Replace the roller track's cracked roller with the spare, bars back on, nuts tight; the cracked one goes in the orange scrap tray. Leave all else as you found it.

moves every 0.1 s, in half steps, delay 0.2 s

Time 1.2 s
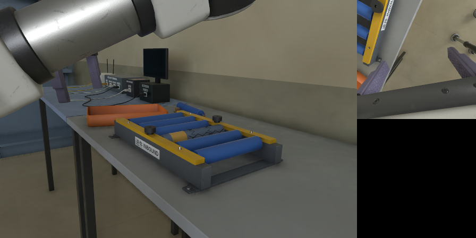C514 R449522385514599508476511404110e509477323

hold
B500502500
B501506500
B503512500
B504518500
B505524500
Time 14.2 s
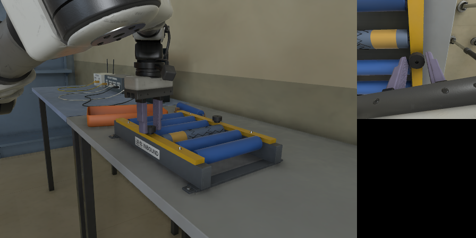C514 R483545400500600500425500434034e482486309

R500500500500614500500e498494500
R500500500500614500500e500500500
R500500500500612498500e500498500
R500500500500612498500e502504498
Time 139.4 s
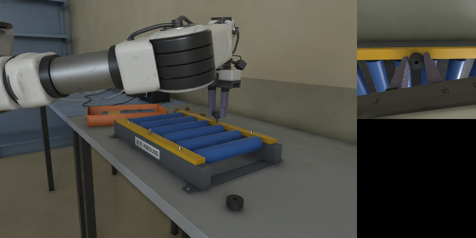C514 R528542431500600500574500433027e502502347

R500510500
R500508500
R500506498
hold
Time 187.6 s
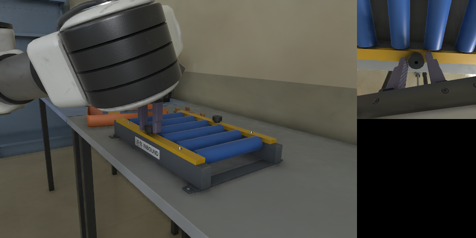C514 R483545400500600500584500446034e488500311

R500500500500472500500
hold
hold
hold
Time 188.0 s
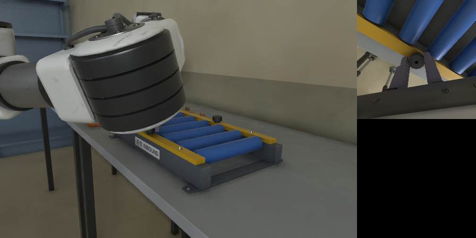C514 R483545400500600500599500485027e489506312

hold
R500500500500546500500
R500500500500592500500e490466495
R500500500500610498500e485450490
R500500500500612498500
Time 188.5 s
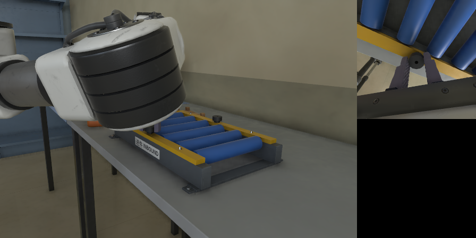C514 R483545400500600500593500464027e489505312

R500500500500612498500e484454494
R500500500500612498500e482450494
R502500500500612498500e480446496
R502500500500612498500
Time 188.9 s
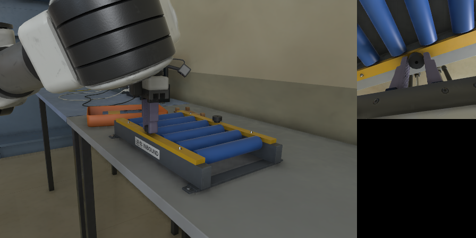C514 R483545400499600500537500407027e486496310

R502500500500612498500e488472499
R502500498500612498500e492484499
R500500498500614498500e498496500
R500500498498614498500e500496500
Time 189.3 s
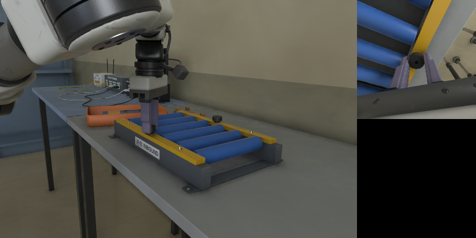C514 R483545400499600500458500409027e483487309

R500500498498612498500e502500504
R500500498498612498500e498494500
R500500498498612498500e500498500
R500500498498612498500e498494502
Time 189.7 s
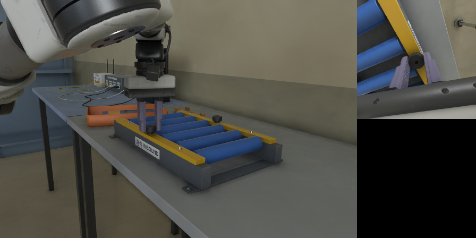C514 R483545400499600500405499469027e482486309

R500500498498612498500e500498502
R500500498498612498500e498492502
R500500498498612498500e500496502
R500500498498614498500e500494504
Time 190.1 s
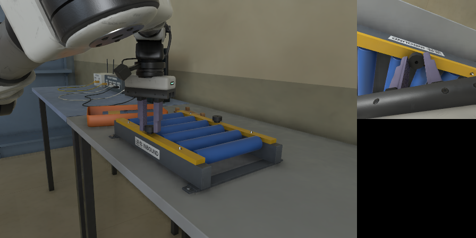C514 R483545400499600501413499549027e482486309

R500500498498614498500e504504504
R500500498498612498500e500494504
R500500498498612498500e502500502
R500500498498612500500
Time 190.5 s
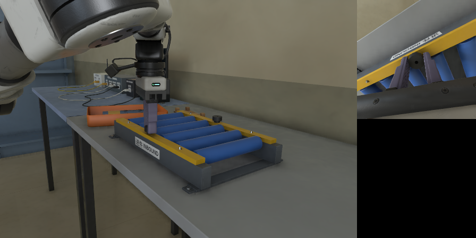C514 R483545400499600501477499597027e482486309

R500500500498612500500e504500504
R500500500498612500500
R500500500498612500500
R500500498498606500510
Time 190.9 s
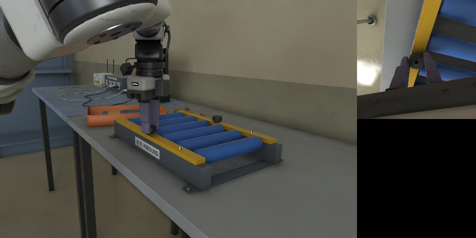C514 R483545400500600501555499584027e482486309

R500500498498570500507
R500500500498520500500
R500500500498460500500
R500500500500414500500
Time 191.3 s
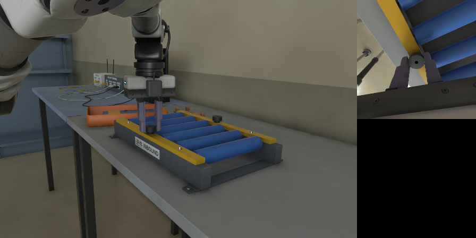C514 R483545400500600500593500537030e479479310

R500500500500392502500
R500500500498388502500e522548502
R500500500498388500500
R500500500500388500500
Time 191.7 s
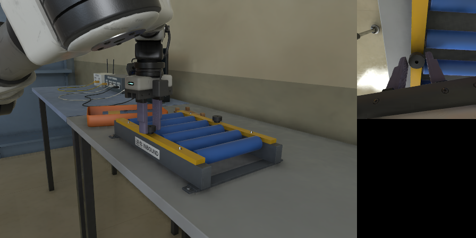C514 R483545400500600500555500584034e482487309

R500502500500388502500e517548508
R500502500498388502500
R500500500500388500500e510530505
R500500500500386500500e502506502
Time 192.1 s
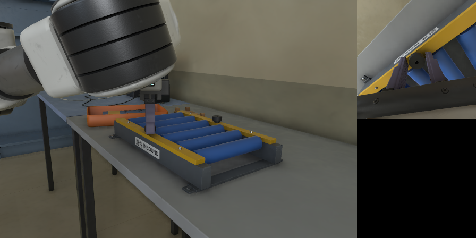C514 R483545400500600500476500597034e486497310

R500500500500386500500e502506502
R500500500498388502500e500494500
R500500500500388502500e500500502
R500500500500388500500e498496500
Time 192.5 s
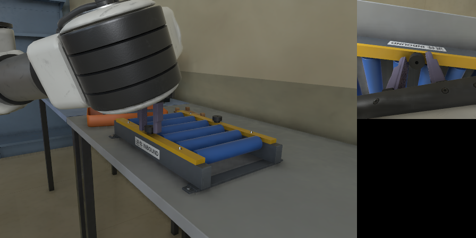C514 R483545400500600500412500548034e488501311

R500500500500388500500e500500500
R500500500500388500500e502504502
R500500500500388500500e500500502
R500500500500388500500e502506504
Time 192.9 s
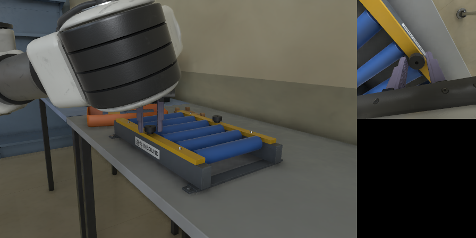C514 R483545400500600500405500469034e488501311

R500500500498388502500e500494500
R500500500500388502500e500500500
R500500500500388500500e498496498
R500500500500388500500e500500500
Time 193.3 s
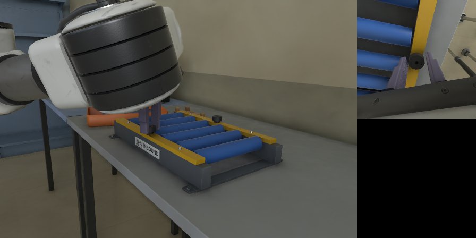C514 R483545400500600500458499409034e488501311

R500500500500388500500e498494500
R500500500500388502500e498494500
R500500500500386500500e500504498
R500500500500386500500e500500502
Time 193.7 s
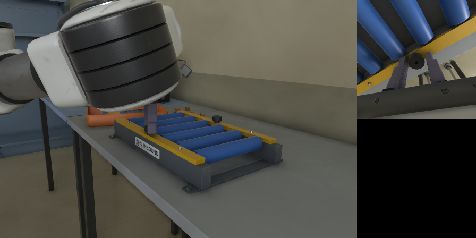C514 R483545400500600500538500407034e488500311

R500500500500388500500e502508502
R500500500500396502488
R500500500500432502500
R500500500500472500500
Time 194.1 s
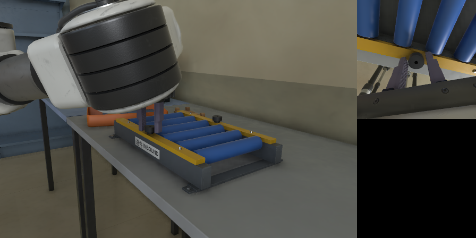C514 R483545400500600500593500464034e488501311

hold
hold
hold
hold
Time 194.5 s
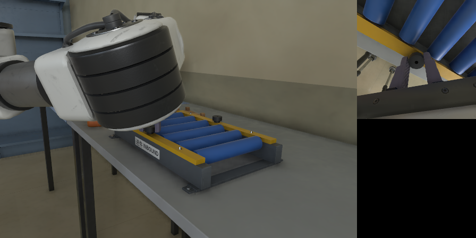C514 R483545400500600500599500485027e489505311

hold
R500500500500546500500e492474495
R500500500500592500500
R500500500500610498500e486454495
R500500500500610498500e484452494
R500500500500612498500e482450494
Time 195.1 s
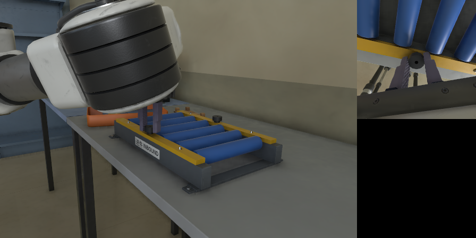C514 R483545400499600500584500445027e488501311

R500500500500614498500e482450496
R502500500500612498500e480448498
R502500500500612498500
R502500500500612498500e494484499
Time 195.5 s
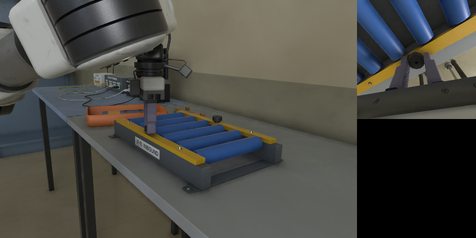C514 R483545400499600500517500402027e484491309

R502500498500612498500e496492500
R500500498500612498500e500502500
R500500498498614498500e500498500
R500500498498612498500e502502502
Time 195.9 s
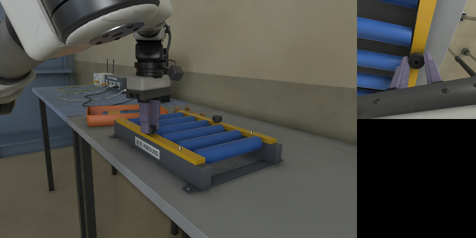C514 R483545400499600500440500420027e482486309

R500500498498612498500e498494502
R500500498498612498500e500498500
R500500498498614498500e498492502
R500500498498612498500e502500502
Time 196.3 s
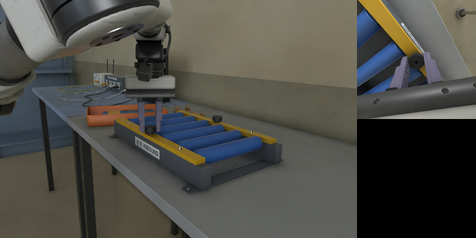C514 R483545400499600500401499489027e482486309

R500500498498612498500e498492502
R500500498498612498500e500496502
R500500498498614498500e504504502
R500500498498612498500e502500502
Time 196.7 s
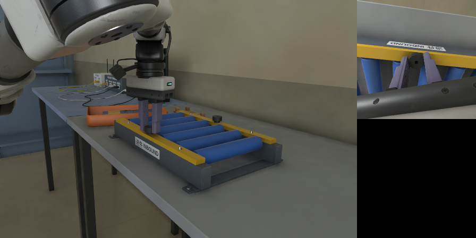C514 R483545400499600501424499565027e482486309

R500500498498612498500e502498504
R500500498498612498500e500494504
R500500498498612498500e502498504
R500500498498614500500e500494504
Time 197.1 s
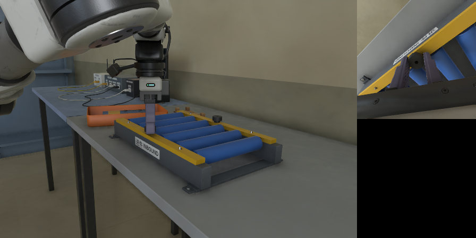C514 R483545400499600501496499600027e482486309

R500500500498614500500e496484504
R500500500498612500500e498488502
R500500500500604500510
R500500500500568500507
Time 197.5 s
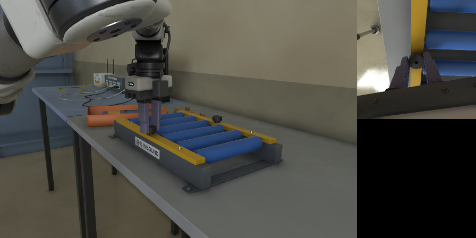C514 R483545400500600500571500570027e482485309

R500500500498522500500
R500500500498462500500
R500500500498414500500
R500500500500390500500
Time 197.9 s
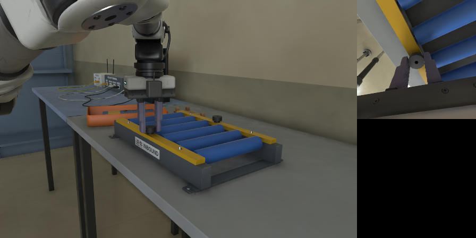C514 R483545400500600500591500541033e481482309

R500500500500386502500
R500500500498388502500e518544502
R500502500498388500500
R500500500500388500500
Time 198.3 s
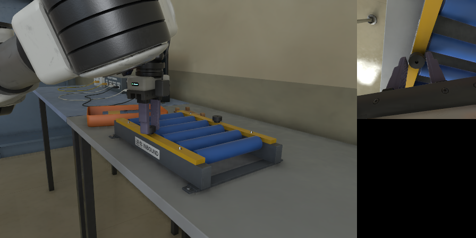C514 R483545400500600500536500593034e485493309

R500500500500388502500e512536505
R500500500498388502500e504504504
R500500500500388500500e502506502
R500500500500388500500e498496498
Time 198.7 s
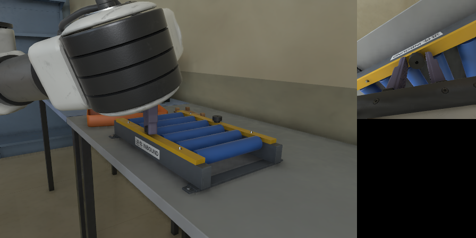C514 R483545400500600500456500590034e488501311

R500500500500388500500e500500502
R500500500498388500500e500494502
R500500500500388502500e500500502
R500500500500388502500e500502500
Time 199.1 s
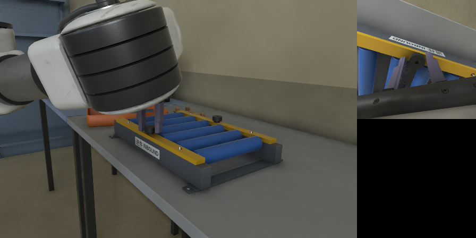C514 R483545400500600500404500530034e488501311

R500500500500388500500e498496498
R500500500500386500500e502504502
R500500500500388500500e498494500
R500502500500388502500e500502500
